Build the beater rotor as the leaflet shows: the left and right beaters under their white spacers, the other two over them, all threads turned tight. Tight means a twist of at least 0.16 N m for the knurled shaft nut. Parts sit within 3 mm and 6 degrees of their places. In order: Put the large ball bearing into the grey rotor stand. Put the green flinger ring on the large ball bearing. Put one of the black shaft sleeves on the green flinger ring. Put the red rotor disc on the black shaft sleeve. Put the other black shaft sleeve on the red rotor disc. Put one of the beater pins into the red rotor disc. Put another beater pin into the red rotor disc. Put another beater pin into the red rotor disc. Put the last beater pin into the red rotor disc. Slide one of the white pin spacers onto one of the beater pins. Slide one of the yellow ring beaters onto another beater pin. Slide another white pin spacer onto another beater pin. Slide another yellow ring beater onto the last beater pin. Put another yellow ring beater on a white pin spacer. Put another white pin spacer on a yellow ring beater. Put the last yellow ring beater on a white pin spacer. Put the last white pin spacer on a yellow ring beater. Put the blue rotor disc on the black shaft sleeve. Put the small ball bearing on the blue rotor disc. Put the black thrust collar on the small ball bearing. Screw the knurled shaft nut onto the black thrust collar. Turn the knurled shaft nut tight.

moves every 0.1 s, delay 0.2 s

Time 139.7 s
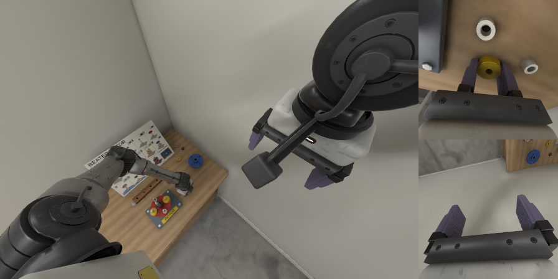C557 R530557276500600500426500567094e579507210 L463736309500600500545500589037e406631312

L489458484
L483459475
L478463468500500500500
L476466465
L475467463e477480499
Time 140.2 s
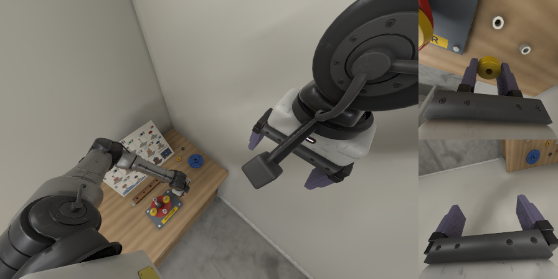C557 R530557276500600500426500567094e579507210 L459719303500600500545500589037e396622315

L474469463
L475472463
L475477464
L480486471
L486494480
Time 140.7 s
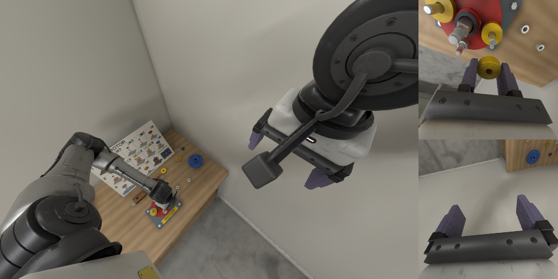C557 R530557276500600500426500567094e579507210 L445701282500600500545500589037e381611312

L494499489
hold
hold
L500500501
L500501501
